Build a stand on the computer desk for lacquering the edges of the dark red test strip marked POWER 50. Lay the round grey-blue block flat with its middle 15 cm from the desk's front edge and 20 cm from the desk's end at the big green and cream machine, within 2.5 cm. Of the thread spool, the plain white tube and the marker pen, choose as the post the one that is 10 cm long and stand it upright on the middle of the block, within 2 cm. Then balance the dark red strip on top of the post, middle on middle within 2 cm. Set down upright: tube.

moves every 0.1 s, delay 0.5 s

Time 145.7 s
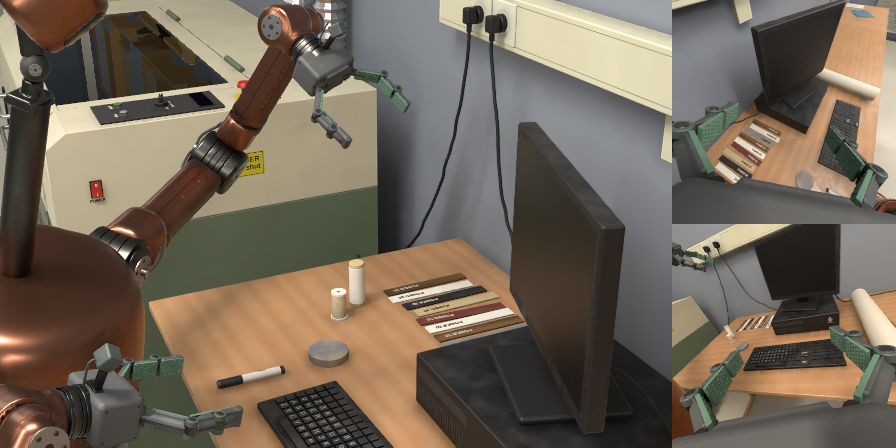C525 R453682517577525559561502421138e373727425 L516639657564558449428521434138e435675713

hold
R500499500
R500498500
R499497500
R499495500e497495500 Le497498502
R499493500e495493501
R499492500e494491501 L499500500
R499491500e495490501 Le494497503
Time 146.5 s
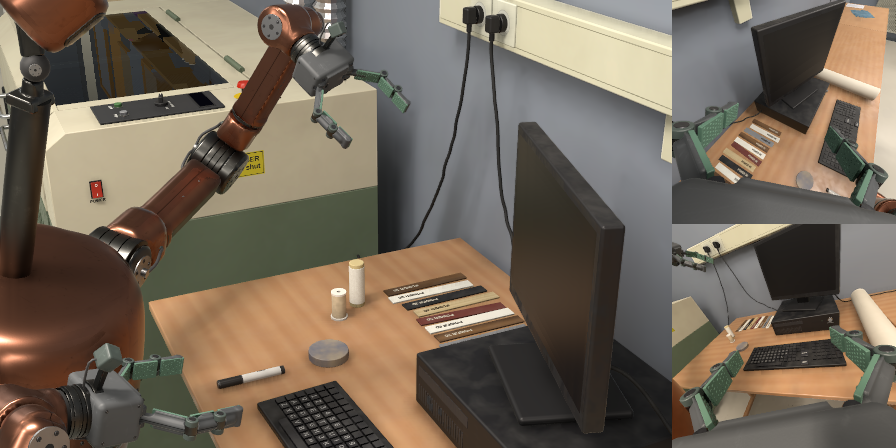C525 R453681517577525559561502421138e373727425 L516639657564558449428521434138e435675713

R500490500e495489501 Le494497503
R500488500e495487502 L500501500e493496504
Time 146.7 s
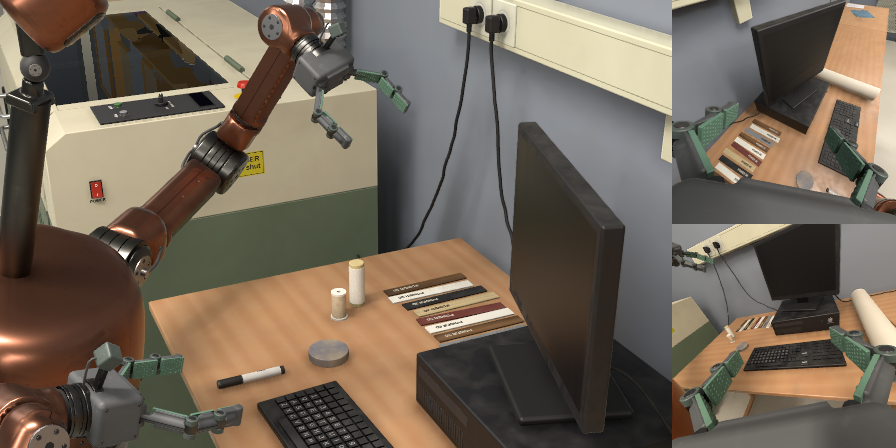C525 R453681517577525559561502421138e373726424 L516639657564558449428521434138e435675713

R499486500e495485502 Le492494504
R499484500e495484502 Le491494504
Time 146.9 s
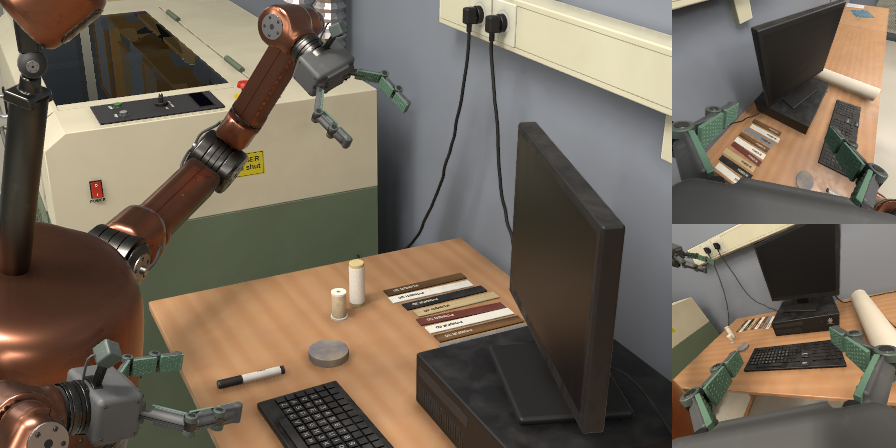C525 R453679517577525559561501421138e372725425 L516639657564558449428521434138e434674714

R500483500e495483502 Le491493504
R499481500e494481503 Le490492505
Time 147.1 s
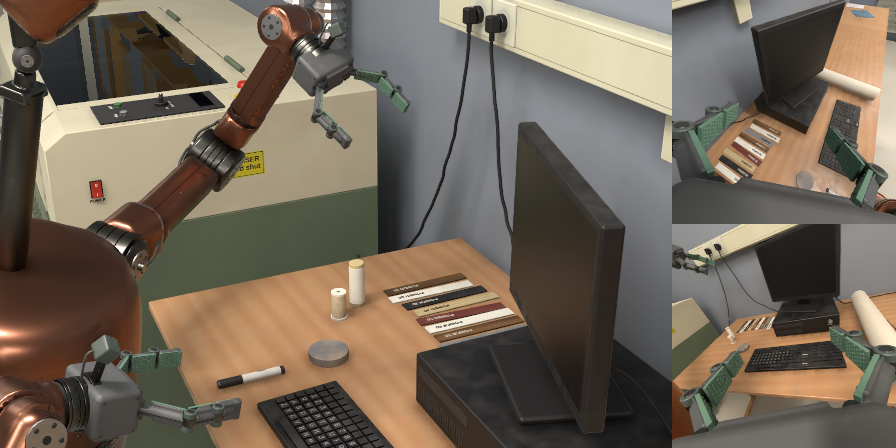C525 R453678517577525559561502421138e372723425 L516639657564558449428521434138e433674714

R499480500e494480503 Le489491505
R499479500e493479503 Le489491505
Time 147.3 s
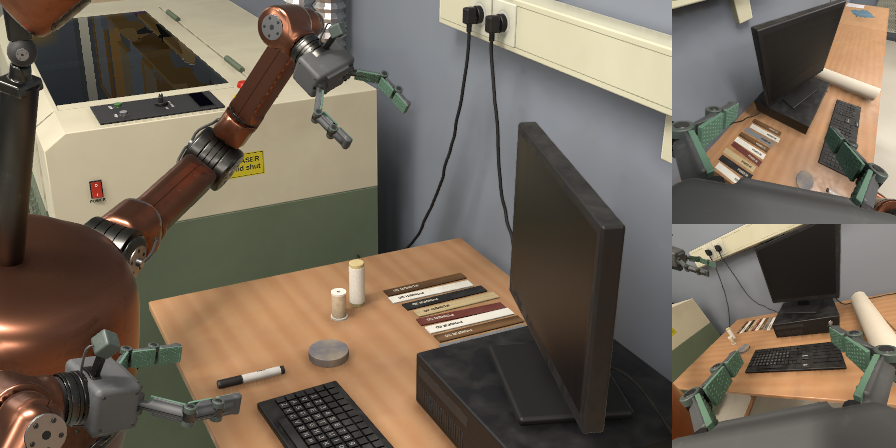C525 R453676517577525559561502421138e371721425 L516639657564558449428521434138e432673715

R500478500e493477503 Le489491505
R500476500e493476503 Le488490505
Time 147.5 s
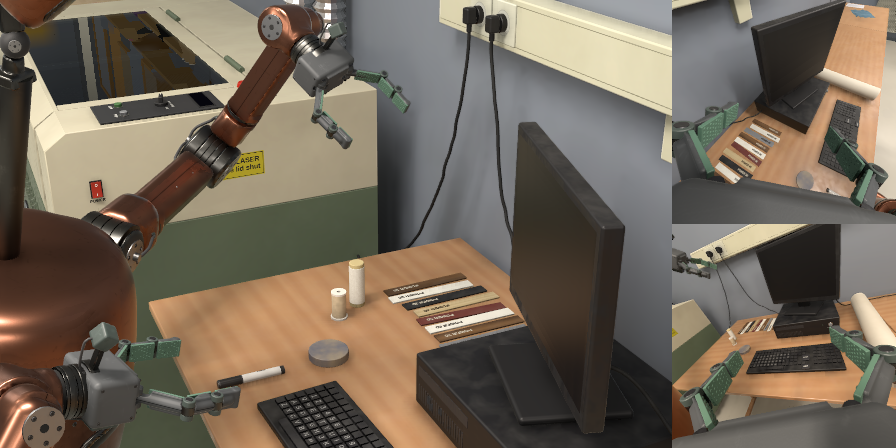C525 R453673517577525559561502421138e370718425 L516639657564558449428521434138e430672716

R499475500e493475503 Le488489505
R499474500e493474503 Le487489505
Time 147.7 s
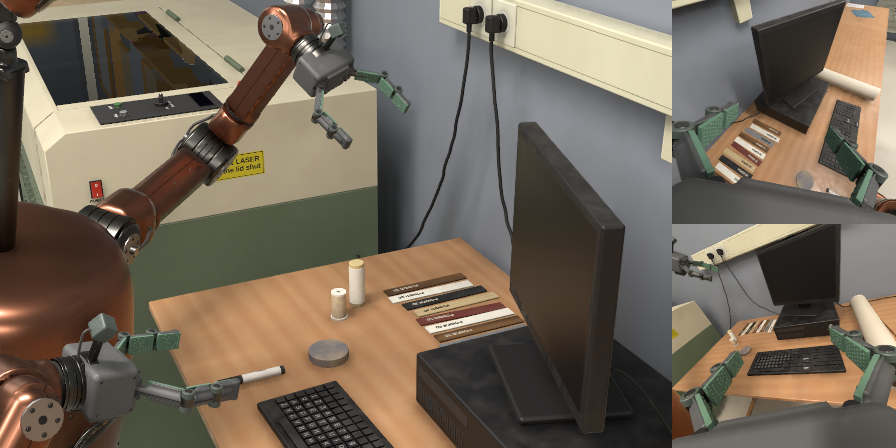C525 R453670517577525559561501421138e369715426 L516639657564558449428521434138e429671716

R499474500e493473504 L500501500e487488505
R500473500e493472504 Le487488505
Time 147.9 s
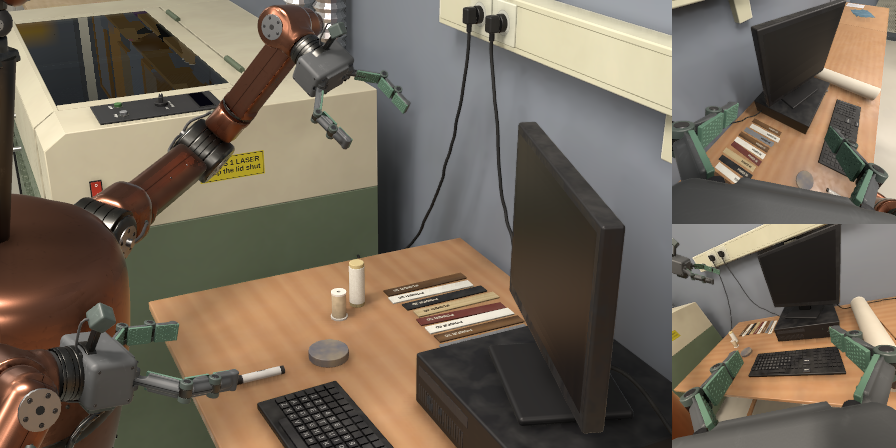C525 R453666517577525559561502421138e368711426 L516639657564558449428521434138e427669717

R500472500e493472504 Le487487504
R500471500e494470503 Le487487504
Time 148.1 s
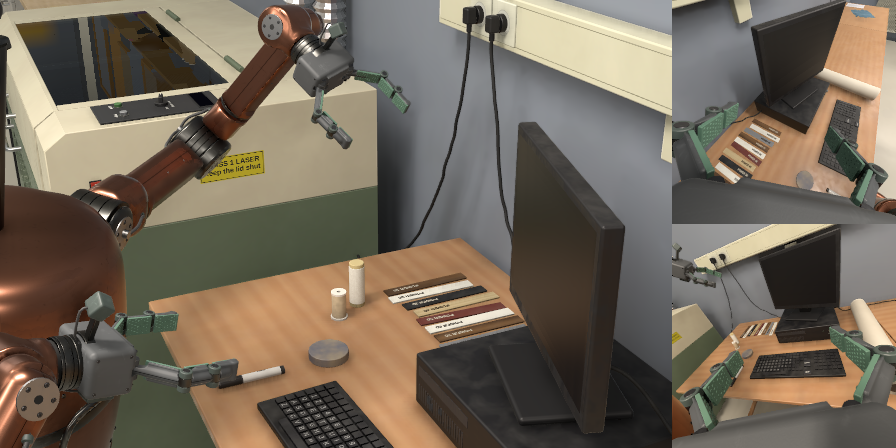C525 R453662517577525559561501421138e367707427 L516639657564558449428521434138e425667718

R500470500e494470503 Le487487504
R500470500e494469503 Le487487503
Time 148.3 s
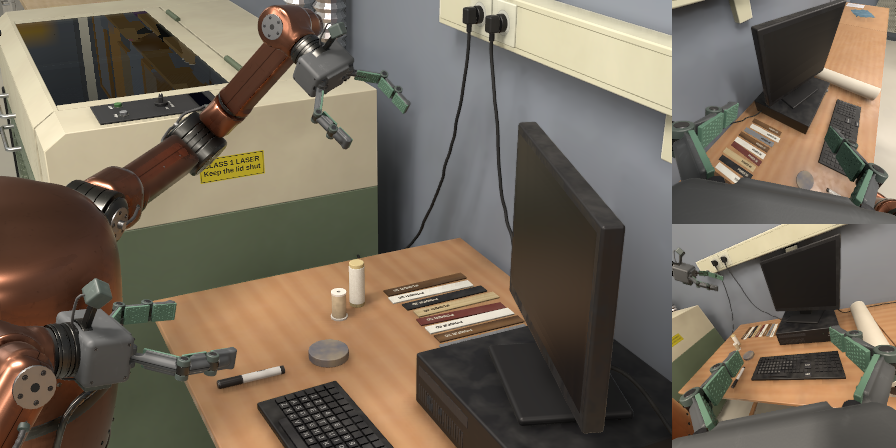C525 R453658517577525559561502421138e366703427 L516639657564558449428521434138e423665719

R500469500e494468503 Le487486503
R499469500e494468503 Le488486503
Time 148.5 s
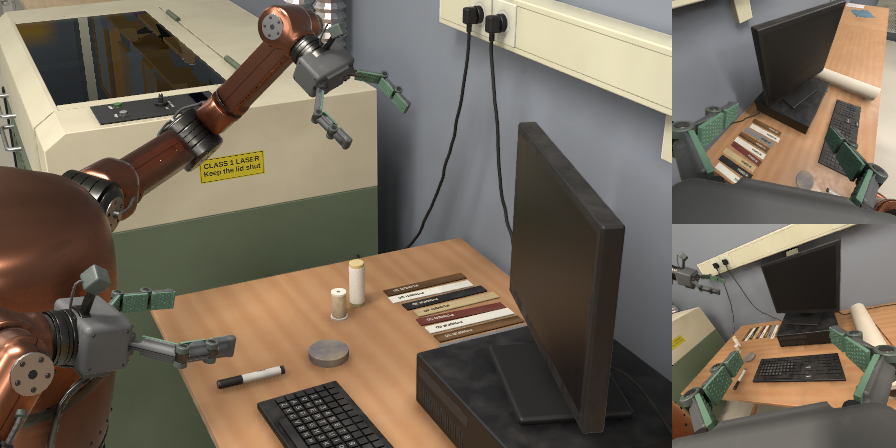C525 R453654517577525559561502421138e365698428 L516639657564558449428521434138e421663719

R500468499e495468502 Le488486502
R500468499e496468502 Le489487502
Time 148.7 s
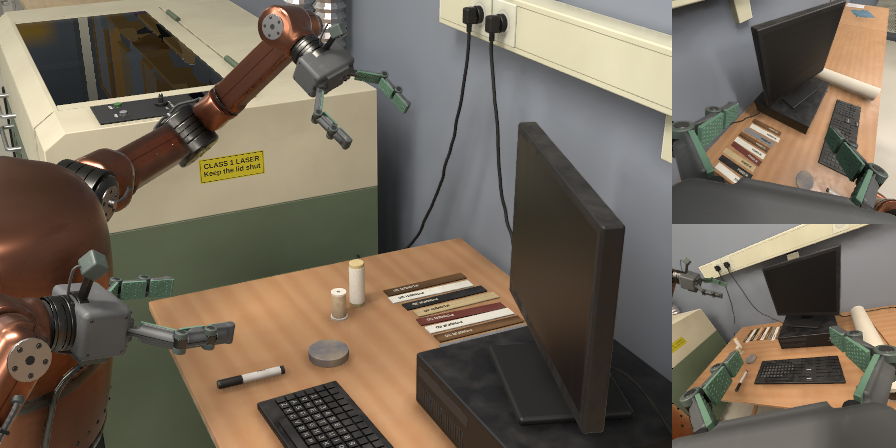C525 R453649517576525559561502421138e364693429 L516639657564558449428521434138e419661720

R500468500e496467502 Le489487501
R500468500e496467502 Le489487501
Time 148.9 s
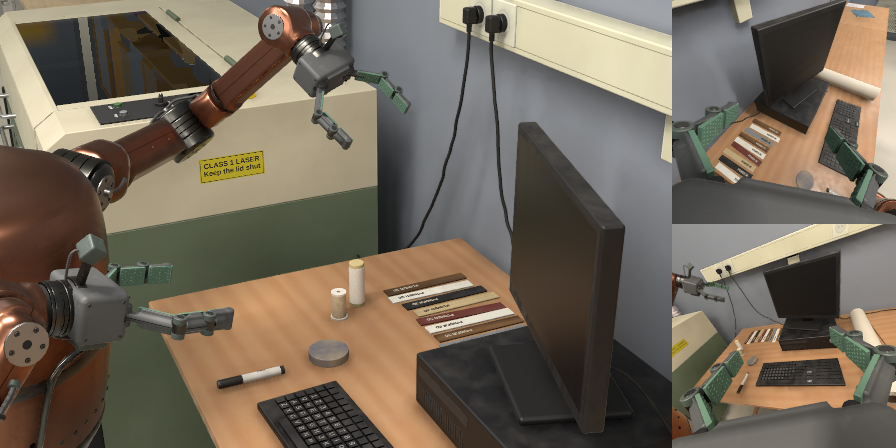C525 R453644517576525559561502421138e363688429 L516639657564558449428521434138e417659720

R500468500e496467502 Le489487501
R500468500e496467502 L499499500e489487500
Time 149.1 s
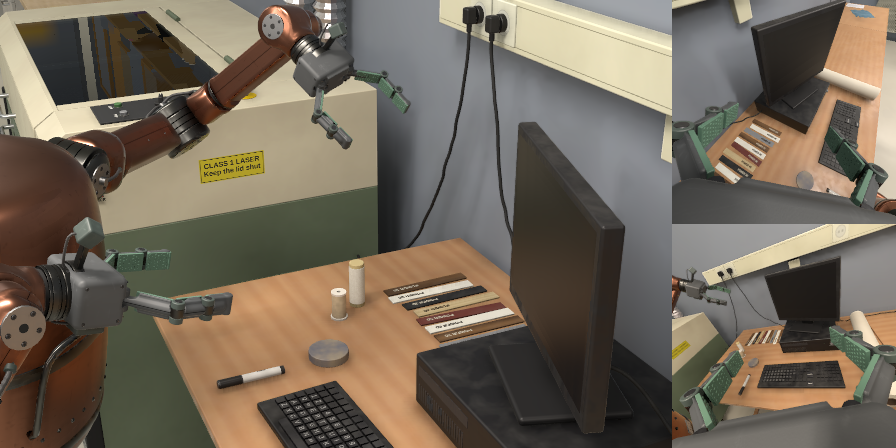C525 R453639517577525559561501421138e362683430 L516639657564558449428521434138e415657721

R500469500e495468502 Le489487500
R500469500e495468502 Le490486500
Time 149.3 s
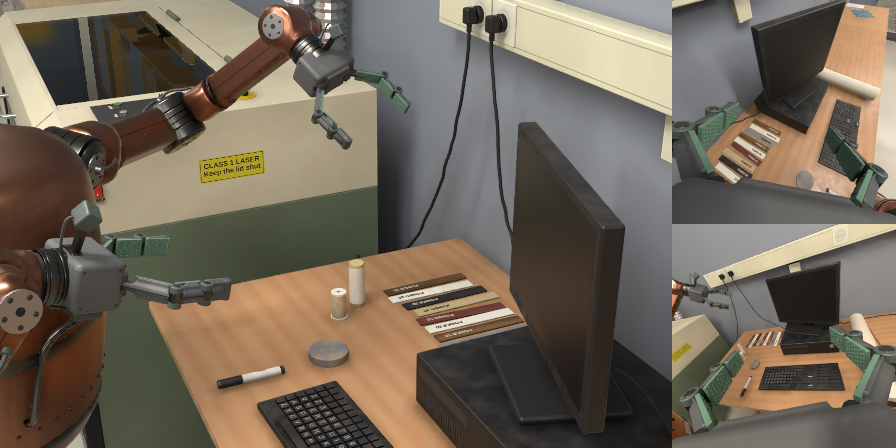C525 R453634517576525559561502421138e362678430 L516639657564558449428521434138e413655721

R500469499e495468502 Le490486499
R500469499e495468502 Le490486499
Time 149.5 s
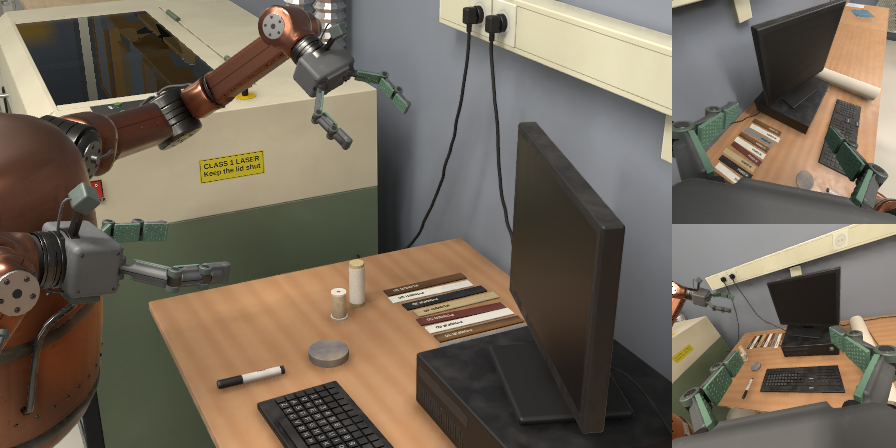C525 R453629517577525559561502421138e361672430 L516639657564558449428521434138e411653721

R500470500e496469502 Le490486499
R500470500e496469501 Le490486498
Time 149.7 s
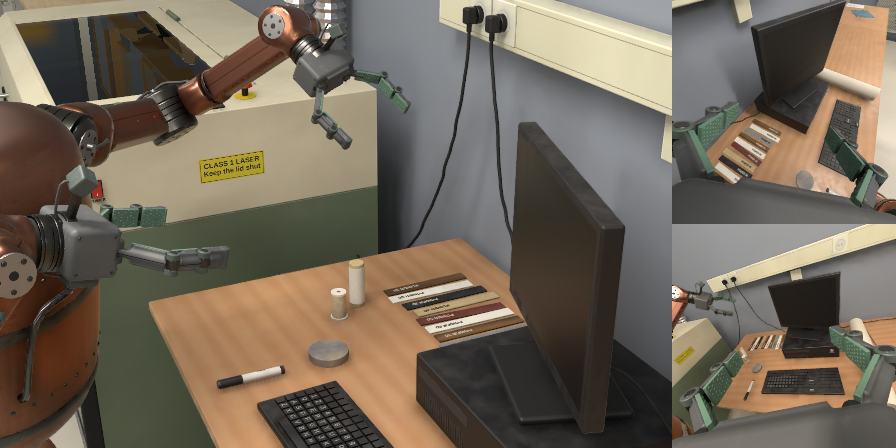C525 R453624517576525559561502421138e361667430 L516639657564558449428521434138e409651721

R500471500e496470501 Le491487498
R500471500e496470501 Le491487498
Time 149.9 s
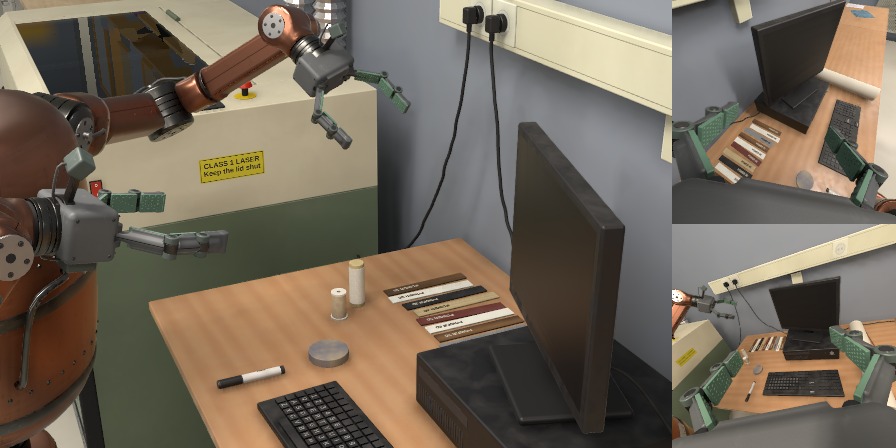C525 R453619517577525559561501421138e360662431 L516639657563558449428521434138e408648721

R500472500e496471501 Le491487497
R500473500e495471501 L500499500e491487497
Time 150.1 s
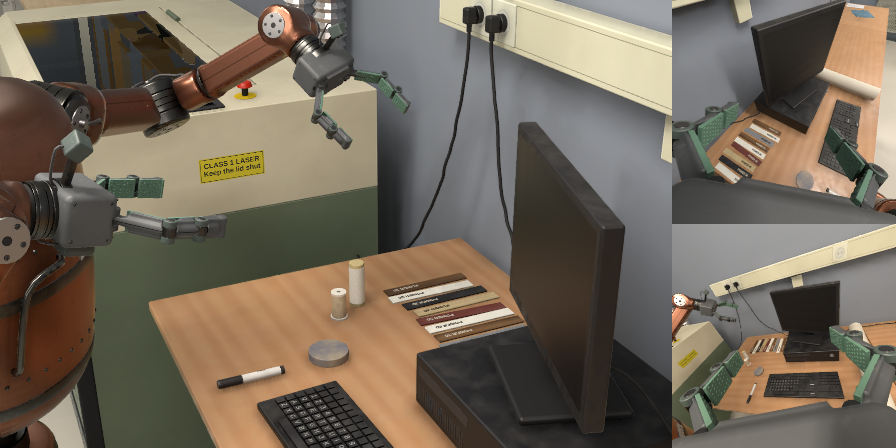C525 R453614517577525559561502421138e359656431 L516639657563558449428521434138e406646721

R500474500e495472502 Le491487497
R500476499e494473502 Le492487496
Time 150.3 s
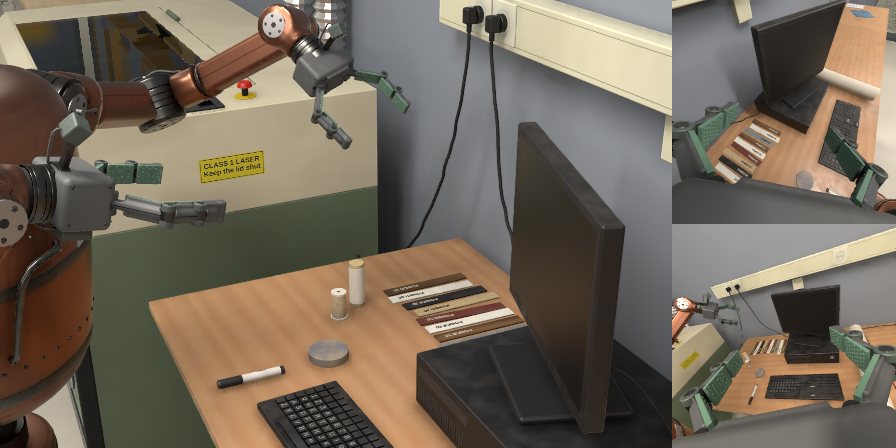C525 R453609517577525559561502421138e359651431 L516639657564558449428521434138e405644721

R500477499e495475501 Le492487497
R500478499e496476501 Le493489497
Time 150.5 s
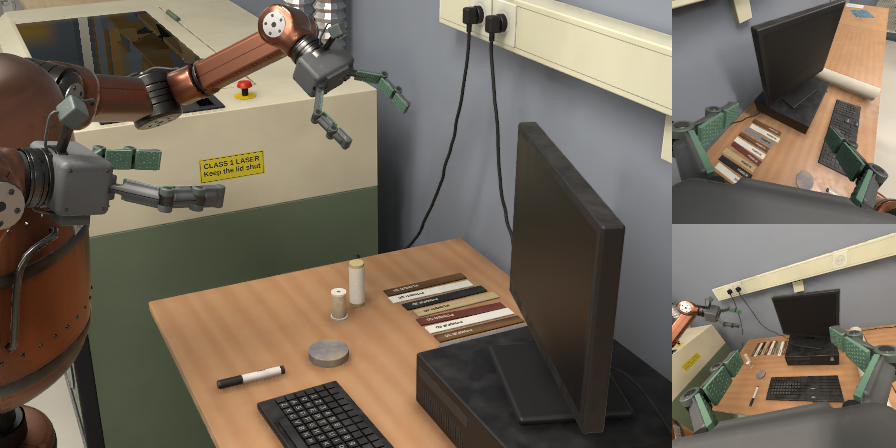C525 R453604517577525559561501421138e358647431 L516639657563558449428521434138e403642720

R499478500e498477500 Le494490497
R500479500e498478500 Le494491497
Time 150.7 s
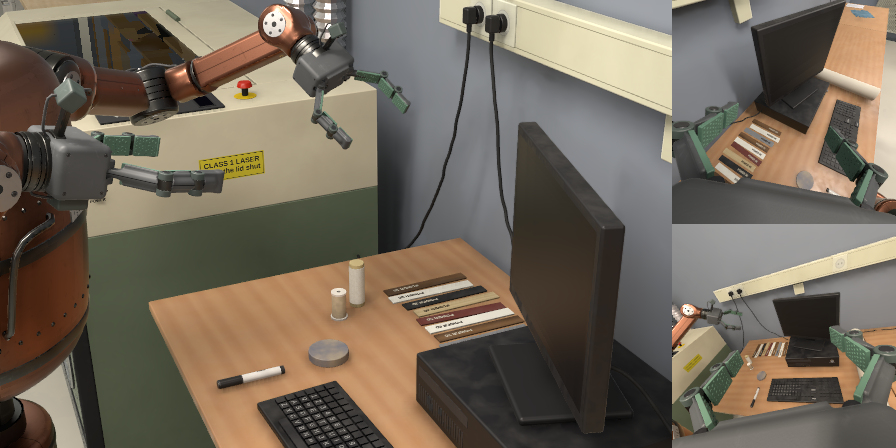C525 R453600517577525559561501421138e357642432 L516639657563558449428521434138e402640720

R500481500e498479500 Le495491497
R500482500e498481500 L499499500e495491497
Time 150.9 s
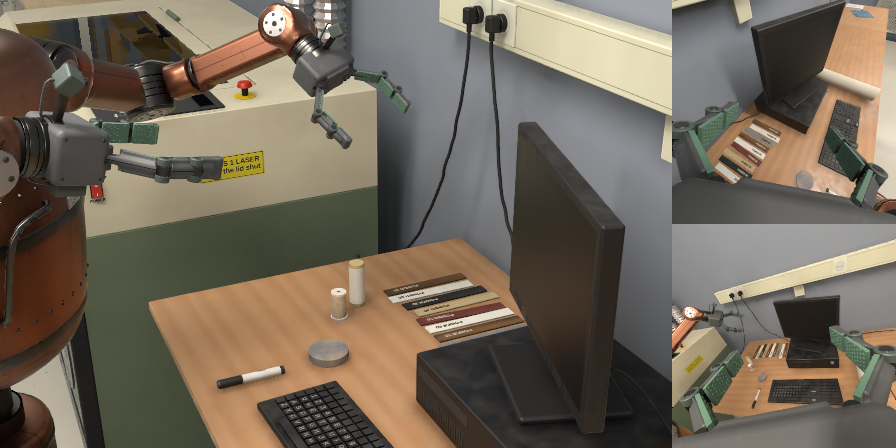C525 R453596517577525559561502421138e357638432 L516639657564558449428521434138e400638719

R499484500e498482499 Le495492498
R499485500e498484499 Le496493498
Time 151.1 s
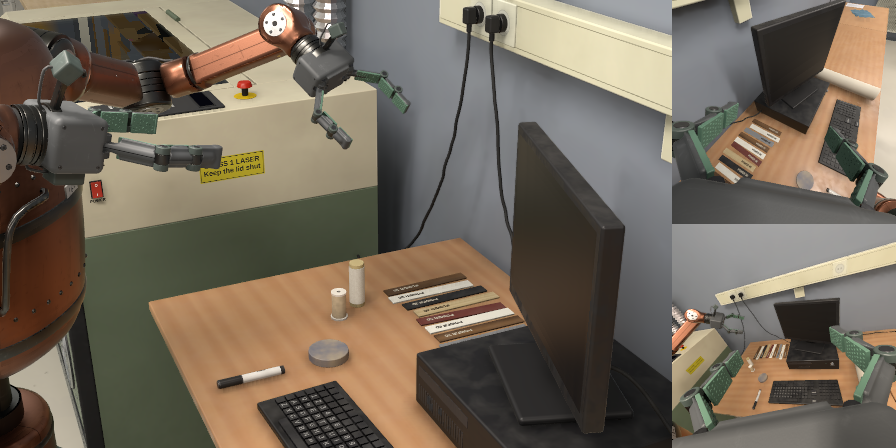C525 R453593517577525559561502421138e356634432 L516639657564558449428521434138e399636718

R500487500e498486499 Le497494498
R500488500e499487500
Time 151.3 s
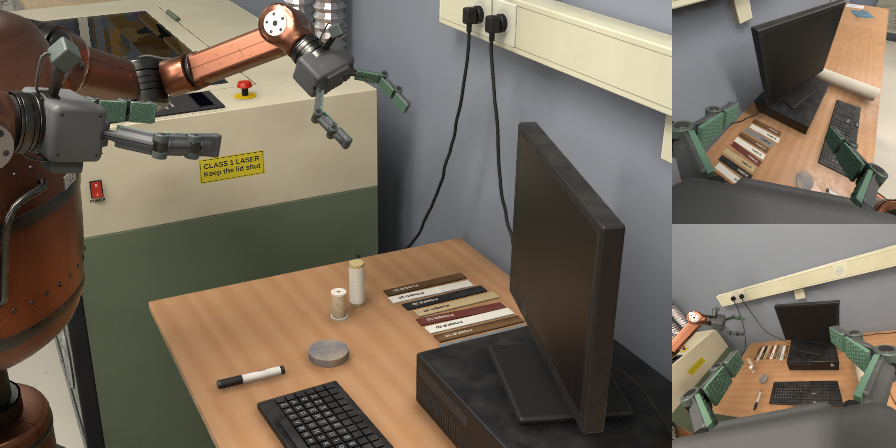C525 R453590517577525559561502421138e356631432 L516639657564558449428521434138e399635718

R500490500e499489499
R500492500e498490499
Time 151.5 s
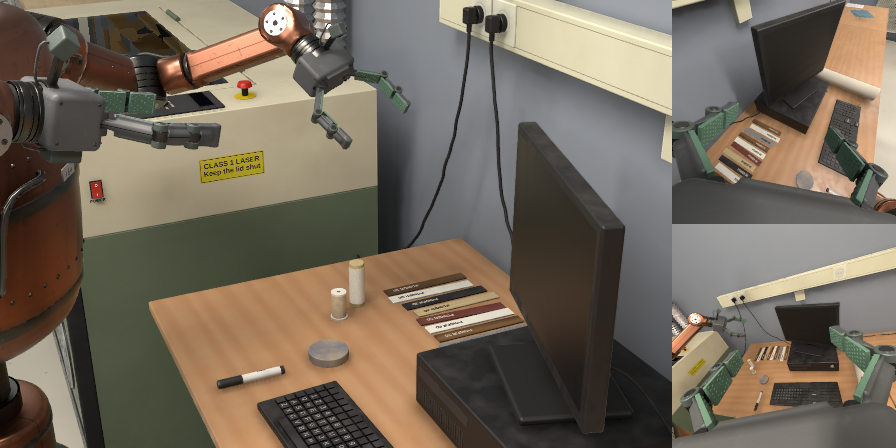C525 R453587517577525559561502421138e356628432 L516639657563558449428521434138e398633717

R500493500e499492499
Re499493499 L500498500
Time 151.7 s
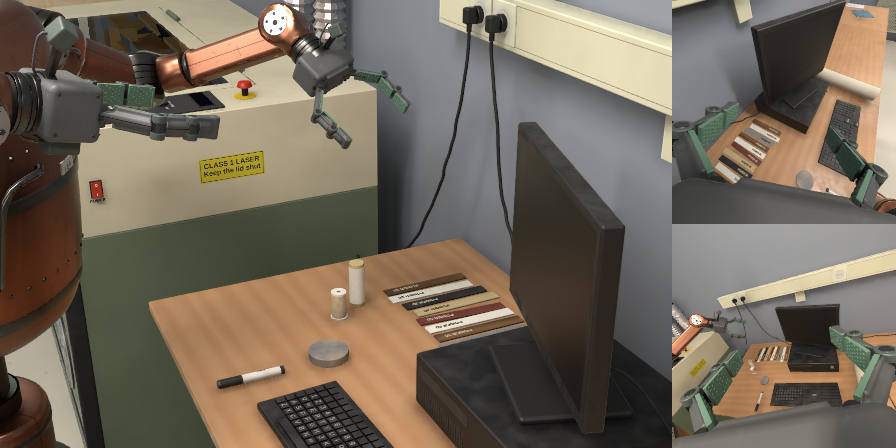C525 R453585517577525559561502421138e355625432 L516639657564558449428521434138e397632717

R499496500
L500499500
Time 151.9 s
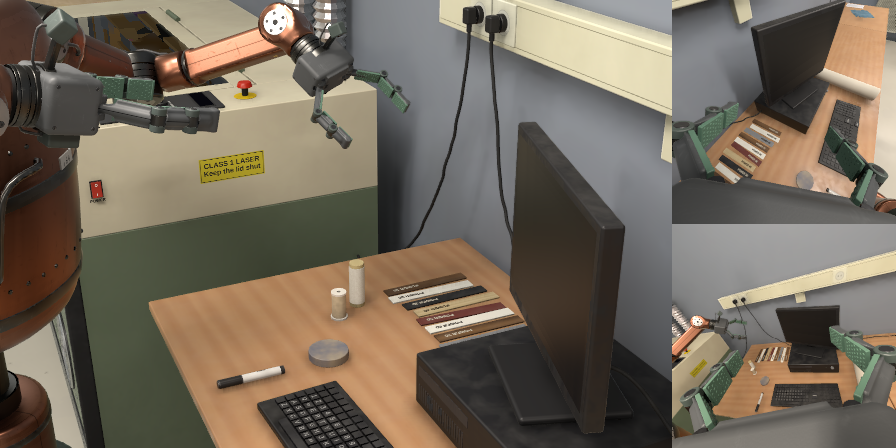C525 R453583517577525559561502421138e355623432 L516639657564558449428521434138e397632717

hold
R500499500
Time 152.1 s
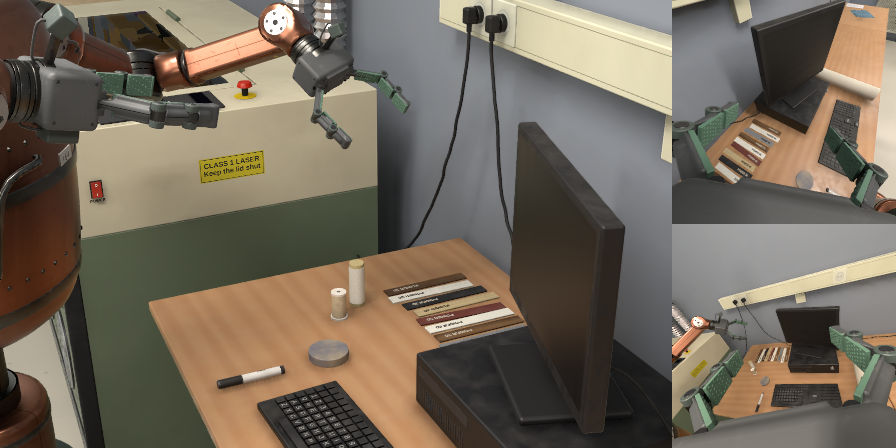C525 R453582517577525559561502421138e355622432 L516639657563558449428521434138e396631716

hold
hold
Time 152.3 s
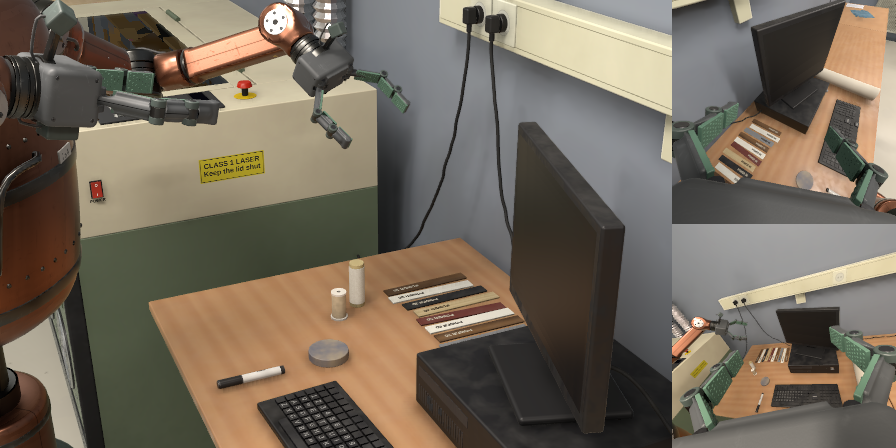C525 R453582517577525559561502421138e355621432 L516639657563558449428521434138e396631716

hold
L500501496499501500500e500499500
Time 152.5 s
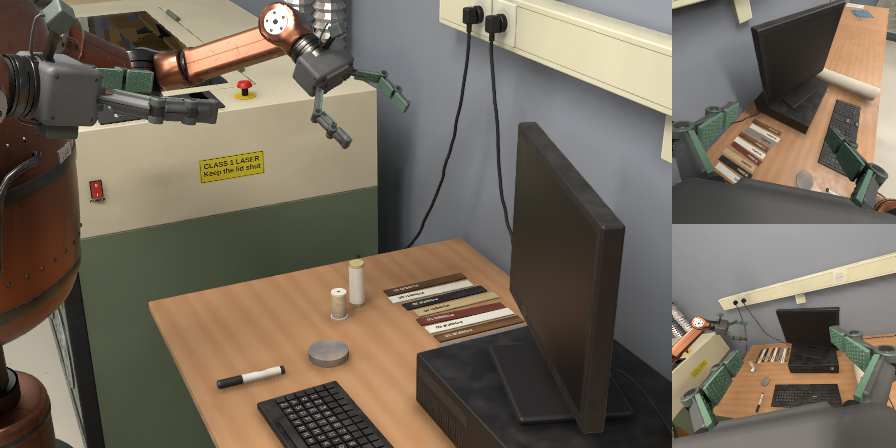C525 R453582517577525559561502421138e355621431 L516639657564558449428521434138e396631716

L499504488497502499500e500499500
L499507478495504498500e500501499
L498512468492506497500e500503498
L498515461490507497500e500504498
L497520455487506497500e500504498
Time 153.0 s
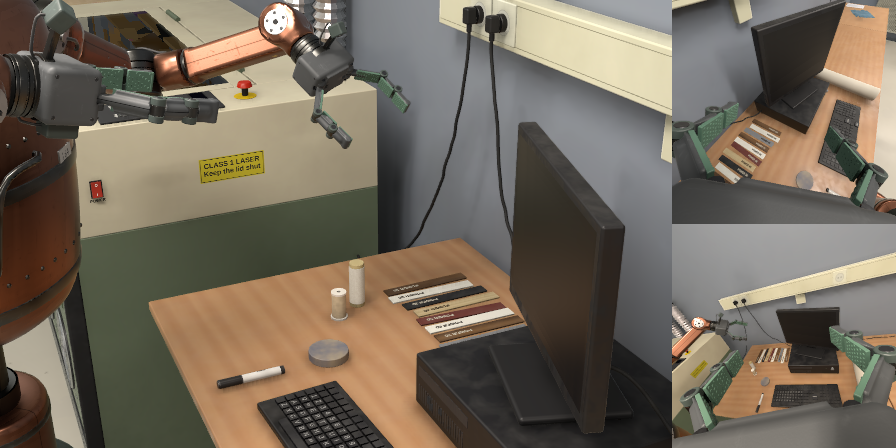C525 R453582517577525559561502421138e355621431 L516639657564558449428521434138e396631716

L497526454485505497500e499505498
L497532455484502498500e498506497
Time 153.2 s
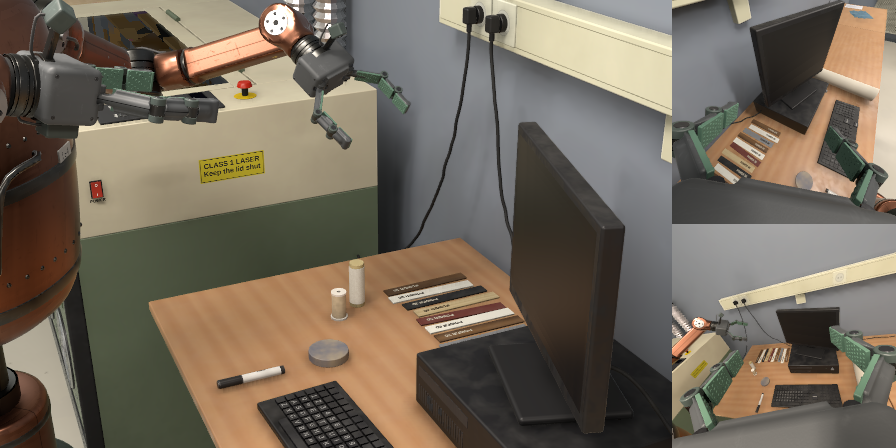C525 R453582517577525559561502421138e355621431 L516640655563557447427520435138e396631716

L497540461484498500500e497507497
L497550469485493502500e496508496
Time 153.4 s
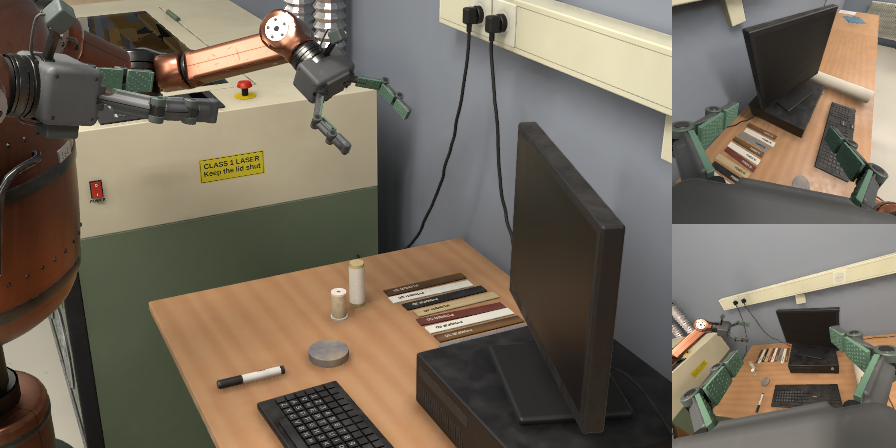C525 R453582517577525559561502421138e355621431 L516642650562553443425518436138e396631716

L496562479487489505500e495508497
L494575490491485507500e495507497
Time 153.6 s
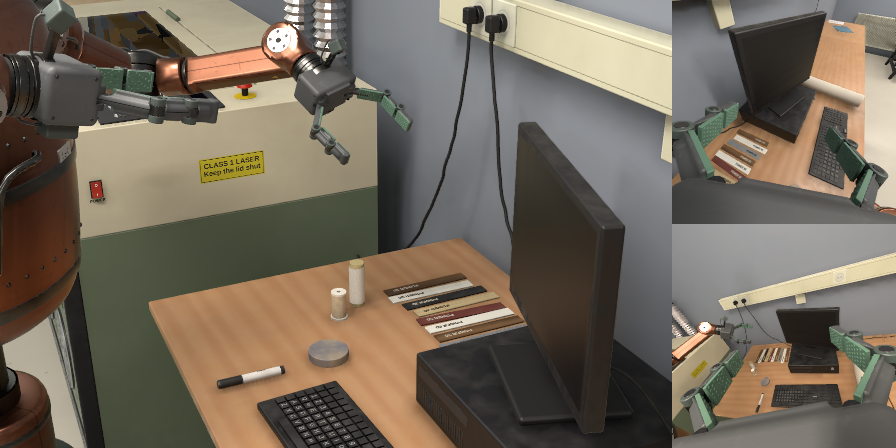C525 R453582517577525559561502421138e355621431 L516645642561548437423515438138e397631716

L490587501495482510500e494506498
L483597512501480513500
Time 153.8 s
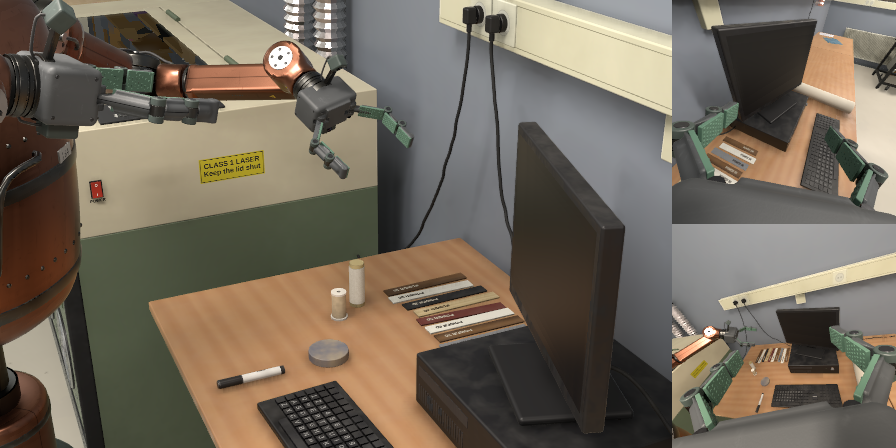C525 R453582517577525559561502421138e355621431 L515650635560542432422511438138e397632715

L474605521506480516500
L465607529510481517500e495503500
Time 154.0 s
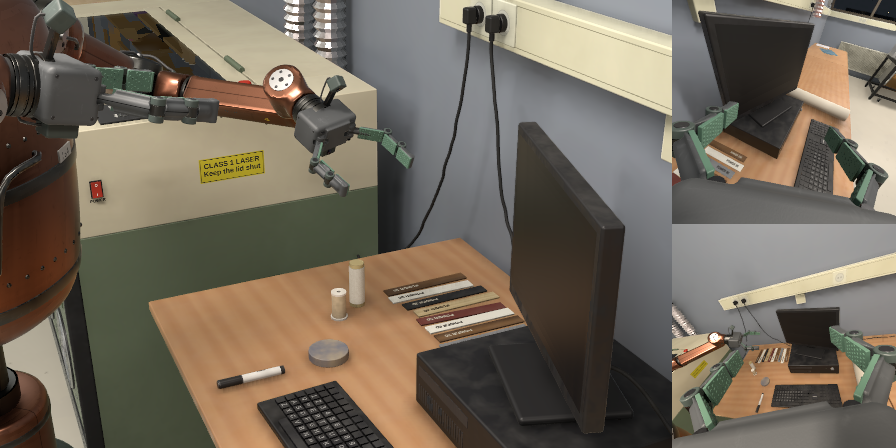C525 R453582517577525559561502421138e355621431 L515658630562537431425504435138e396633715

L458603533513482517500e495503500
L453596535515485517500e495502500
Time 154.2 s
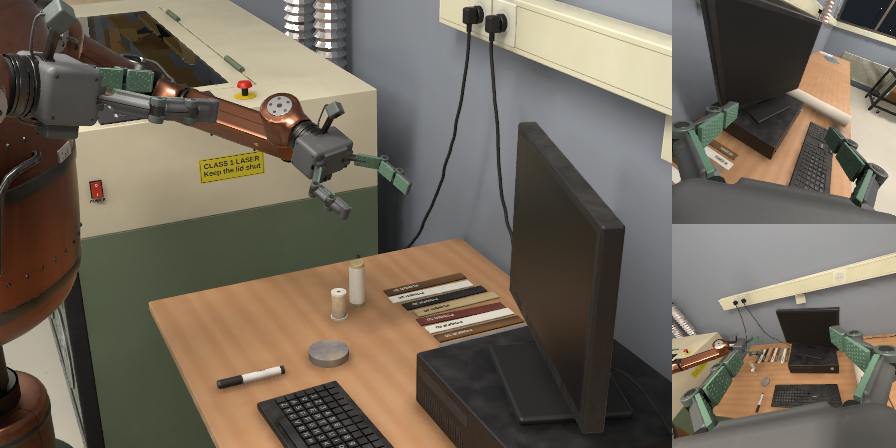C525 R453582517577525559561502421138e355621431 L514670628566535434430498429138e395635714

L451584535515488517500e498499501
L454569532514490515500
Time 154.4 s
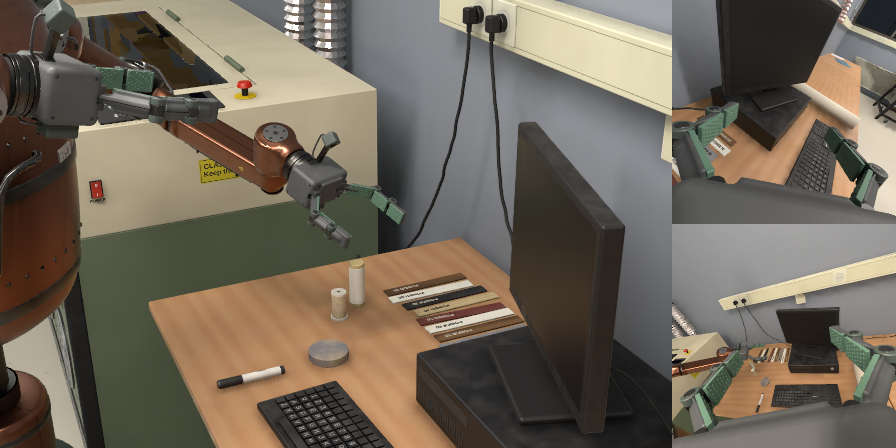C525 R453582517577525559561502421138e355621431 L512685630570540441438493422138e394636714

L462552526512493512500
L473534518508496508500
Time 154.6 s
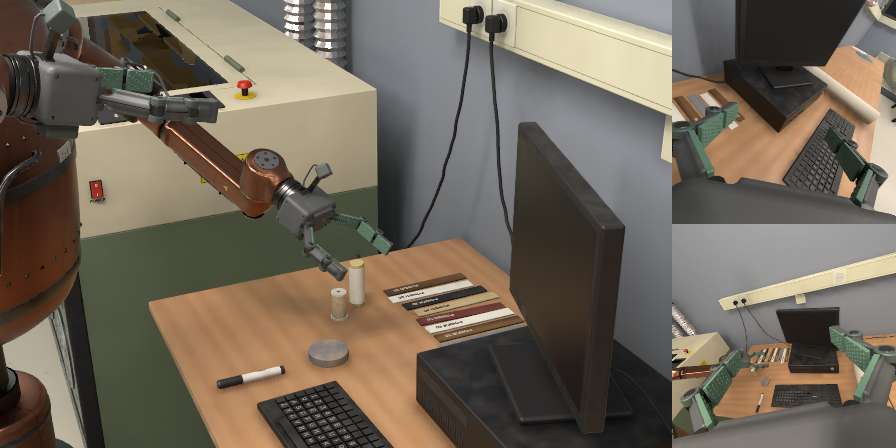C525 R453582517577525559561502421138e355621431 L507702634572549451448491415138e393637714

L485519510505498505500
hold
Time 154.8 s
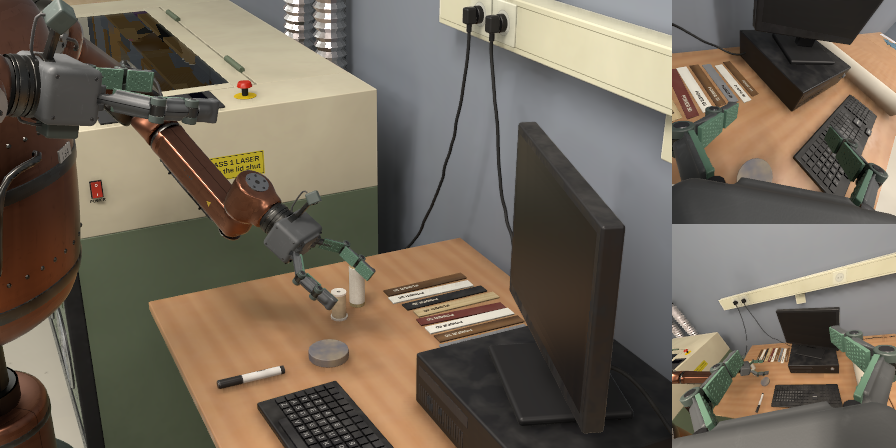C525 R453581517577525559561502421138e355621431 L499718640570559461456494411138e392637713

hold
hold
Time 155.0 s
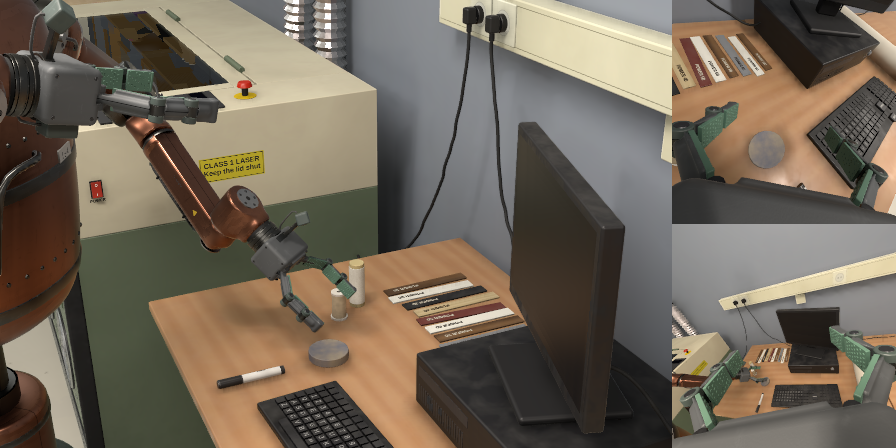C525 R453582517577525559561502421138e355621431 L491729645567568469461497408138e391637714

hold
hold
